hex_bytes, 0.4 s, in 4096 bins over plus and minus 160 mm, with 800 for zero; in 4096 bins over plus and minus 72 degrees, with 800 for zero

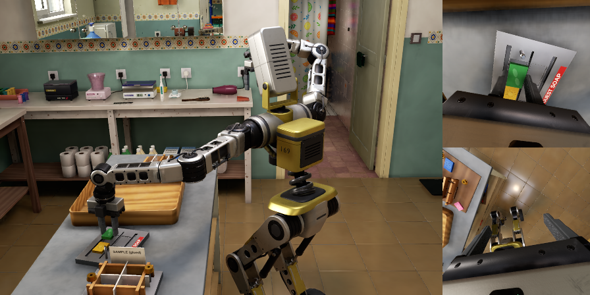R 151 467 2060, 0 100 0, 75 0 66, 110. L -398 781 1308, 0 100 0, 96 0 -28, 34. Base. Camera 831, -1 35 94, 100 3 0

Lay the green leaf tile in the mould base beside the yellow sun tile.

8008008008008008000008197F588C80080080EBE4800800800
